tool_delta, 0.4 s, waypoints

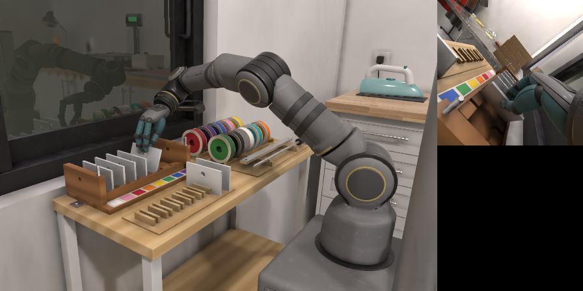R -168 266 818, -20 94 -28, -46 -34 -82, 0, tips 13 31 104, 17 45 105, 3 44 105. Base. Camera 322, 1 30 95, 100 -2 0

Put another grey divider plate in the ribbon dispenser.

R500504502528502501500t500513495i500494497m500496498 B500500500
